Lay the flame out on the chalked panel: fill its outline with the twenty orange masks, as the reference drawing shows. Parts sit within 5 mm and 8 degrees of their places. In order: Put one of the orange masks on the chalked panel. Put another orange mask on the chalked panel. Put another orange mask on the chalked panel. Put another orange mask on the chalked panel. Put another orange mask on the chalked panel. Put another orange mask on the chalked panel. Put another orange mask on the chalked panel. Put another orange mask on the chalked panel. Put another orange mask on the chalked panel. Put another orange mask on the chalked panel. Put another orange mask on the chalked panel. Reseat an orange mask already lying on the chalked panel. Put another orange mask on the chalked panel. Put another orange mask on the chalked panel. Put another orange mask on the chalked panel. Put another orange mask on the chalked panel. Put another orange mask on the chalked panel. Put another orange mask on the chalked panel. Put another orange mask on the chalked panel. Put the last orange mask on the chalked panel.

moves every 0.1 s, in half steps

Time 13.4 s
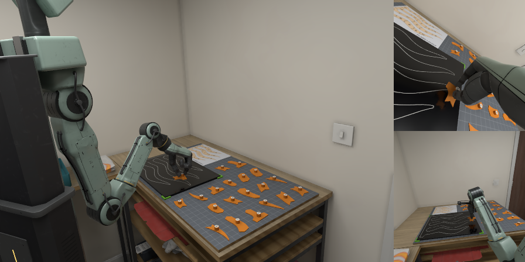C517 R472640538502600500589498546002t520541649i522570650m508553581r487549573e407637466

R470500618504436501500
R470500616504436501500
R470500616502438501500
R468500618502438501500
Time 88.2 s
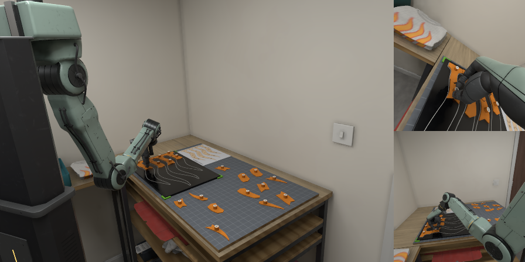C517 R421648588498600502459497591003t520540649i521571651m508553581r487550572e410614484

Rt500499500i500501500
Rt500499500i500501500
Rt500497500i500503500
Rt500495499i499505499m500500502r500499502
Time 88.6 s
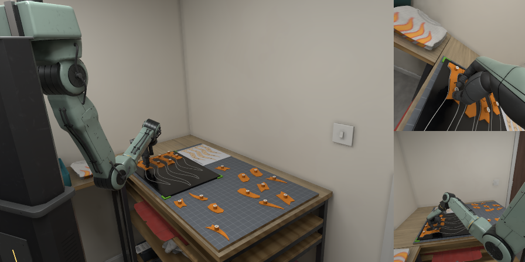C517 R421648588498600502459497591006t520538649i521573651m508553581r487550572e410614484

Rt500497499m500499506r500499505
Rr500499506
Ri500501500m500500506r500500505
R500496500t500501500i500499500m500500503r500500503
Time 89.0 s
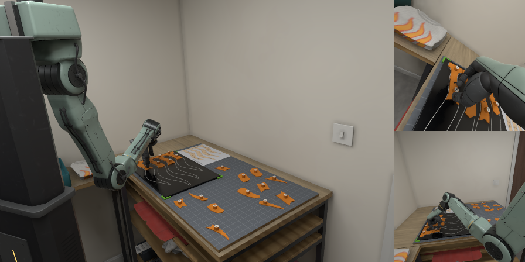C517 R421648588498600502459497591009t520536648i521577650m508552587r487548578e410614484

R500492500t500498500i500502500m500500503
R500490500t500497500i500503500r500500501
R500488500
R504484499
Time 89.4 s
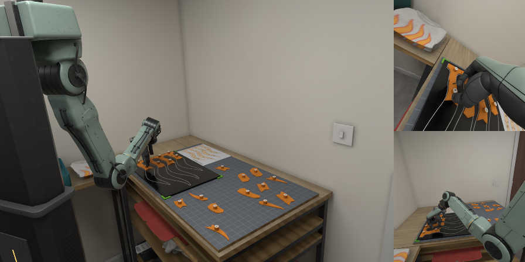C517 R421645588499600502459497591013t520533648i521579650m508552590r487548579e410614484

R509480496500502500500
R529480485500508500500
R554482475500514500500
R580488463500520500500
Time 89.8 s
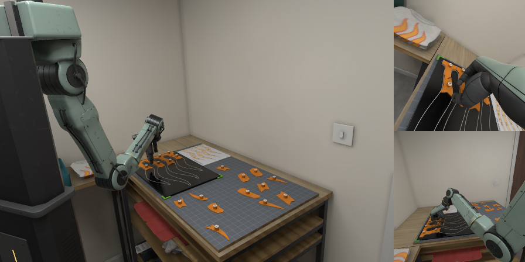C517 R428641585499600503465497593013t520533648i521579650m508552590r487548579e411614483

R600494452500524500500
R609500448498526500500
R613500447498526500500
R613500447500526498500
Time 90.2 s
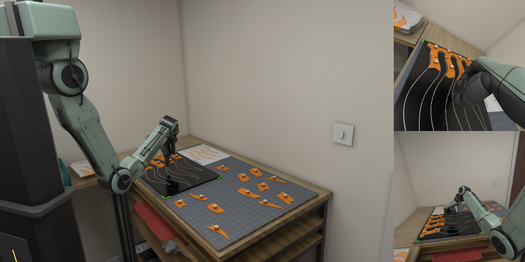C517 R454641572498600503486497599013t520533648i521579650m508552590r487548579e416615478

R613500447500528498500
R613500447500528498500
R615500446500528498500
R615500446498528499500
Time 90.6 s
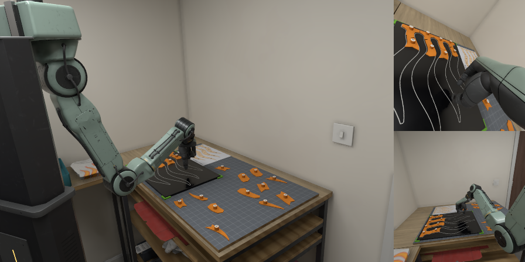C517 R479641560499600503507497600013t520533648i521579650m508552590r487548579e421615475

R613500447498528499500
R613500447500528498500
R613500447500526498500
R613500447498526499500
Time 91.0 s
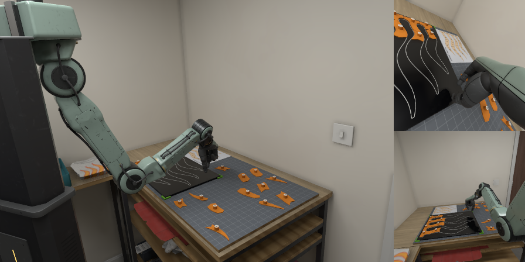C517 R504641548500600503527497596013t520533648i521579650m508552590r487548579e430612474

R613500447498528499500
R613500447500528498500
R615500446500528498500
R613500447500528498500
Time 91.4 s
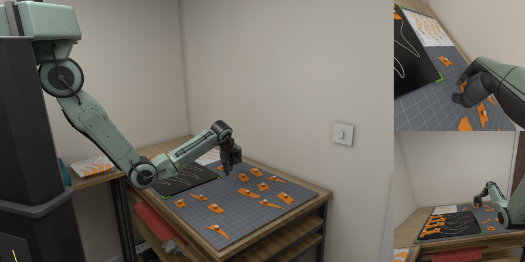C517 R530641536500600503547498588013t520533648i521579650m508552590r487548579e442608473

R613500447499528496500
R613502449499528496500
R609506449500526498500
R593512458500522498500
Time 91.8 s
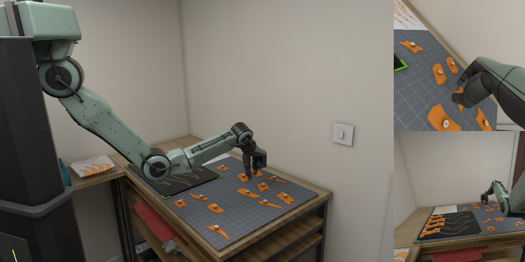C517 R554642524500600502564498577013t520533648i521579650m508552590r487548579e455600472

R574516466500518498500
R545516481499512496500
R520516491499506496500
R506514499
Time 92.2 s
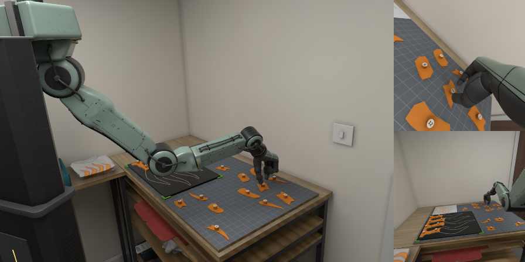C517 R562646520501600502569498572013t520533648i521579650m508552590r487548579e462596471

R502508501
hold
R499502502
hold
